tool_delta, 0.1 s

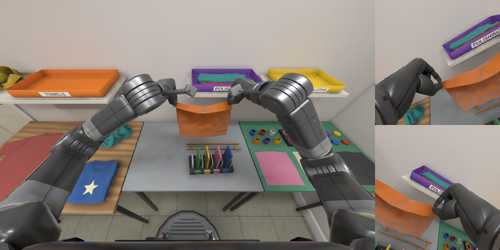R 166 295 405, -17 91 37, -1 -38 93, 0, tips 15 39 124, 17 53 124, 7 45 67, -10 42 60, -22 41 54. L -49 296 404, 17 91 37, 1 37 -93, 0, tips 16 -38 123, 17 -53 124, 6 -45 63, -10 -43 56, -22 -42 51. Base. Head 0 47. Camera 702, 0 73 68, 100 0 0

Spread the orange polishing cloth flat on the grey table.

R503499499500500500500t500502499i500498499m500500500r500500500l501500499 L498501498500500500501t501492497i501507497m500501500r500501500l500500500 B488555501
